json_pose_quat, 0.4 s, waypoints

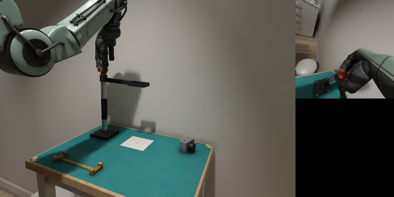R 674 51 289, 0 -1 -100, 68 74 -1, 43, tips 20 25 149, 31 87 150, 8 87 150, -13 49 80. Camera 36 -457 347, 88 42 -22, 44 -90 3
{"arm": {"position": [0.674, 0.051, 0.289], "rotation": [0.002, 0.363, 0.932, -0.006], "gripper": 0.043, "thumb": [0.020, 0.025, 0.149], "index": [0.031, 0.087, 0.150], "middle": [0.008, 0.087, 0.150], "ring": [-0.013, 0.049, 0.080]}}

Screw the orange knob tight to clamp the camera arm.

{"arm": {"position": [0.674, 0.051, 0.291], "rotation": [0.000, 0.119, 0.993, -0.001], "gripper": 0.030, "thumb": [0.020, 0.032, 0.149], "index": [0.031, 0.080, 0.150], "middle": [0.008, 0.079, 0.150]}}
